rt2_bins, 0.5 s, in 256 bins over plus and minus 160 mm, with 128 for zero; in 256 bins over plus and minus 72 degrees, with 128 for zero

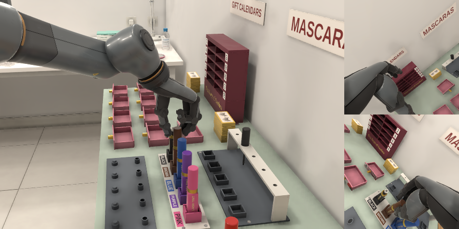R 537 -220 112, -2 -1 -100, 94 33 -2, 22, tips 17 27 124, 25 66 125, 6 65 125, -13 41 66. L 543 113 391, 0 0 -100, -100 0 0, 96, tips 17 13 122, 29 -106 123, 6 -107 125, -18 -107 121. Base. Camera 442 -925 448, 11 91 -39, 99 -12 0

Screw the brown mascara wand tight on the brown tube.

0 128 125 127 128 128 194 197 128 128 128 128 128 128 128 128 128 128 128 128 128 128 128 128 128 128 0 128 128 128 128 128 128 128 128 128 128 128 128 128 128 128
